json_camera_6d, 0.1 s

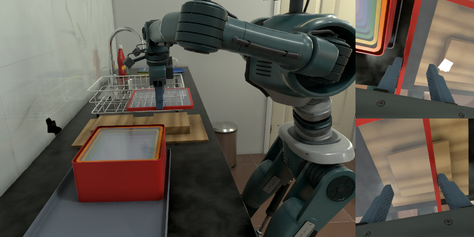R -61 -111 1075, 4 96 28, -3 -28 96, 73. L -56 -51 904, 3 90 43, -4 -43 90, 41. Base. Camera 415, -3 -94 -33
{"right": {"position": [-0.061, -0.111, 1.075], "rotation": [-0.999, 0.042, -0.019, -0.030, -0.282, 0.959], "gripper": 0.073}, "left": {"position": [-0.056, -0.051, 0.904], "rotation": [-0.999, 0.042, -0.024, -0.040, -0.428, 0.903], "gripper": 0.041}, "base": [0.000, 0.000, 0.000]}

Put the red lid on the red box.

{"right": {"position": [-0.076, -0.093, 1.022], "rotation": [-0.999, 0.036, -0.016, -0.025, -0.269, 0.963], "gripper": 0.072}, "left": {"position": [-0.072, -0.035, 0.856], "rotation": [-0.999, 0.039, -0.017, -0.032, -0.434, 0.900], "gripper": 0.040}, "base": [0.000, 0.000, 0.000]}
